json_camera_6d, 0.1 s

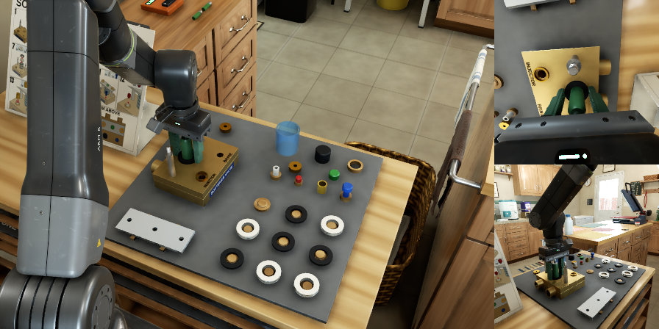R -135 -26 1128, 0 71 71, -90 -31 32, 46. Base. Camera 1677, -1 -71 -71
{"arm": {"position": [-0.135, -0.026, 1.128], "rotation": [-0.443, 0.635, -0.633, -0.897, -0.311, 0.315], "gripper": 0.046}, "base": [0.000, 0.000, 0.000]}

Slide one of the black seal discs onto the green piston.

{"arm": {"position": [-0.135, -0.026, 1.128], "rotation": [-0.443, 0.635, -0.633, -0.897, -0.312, 0.314], "gripper": 0.058}, "base": [0.000, 0.000, 0.000]}
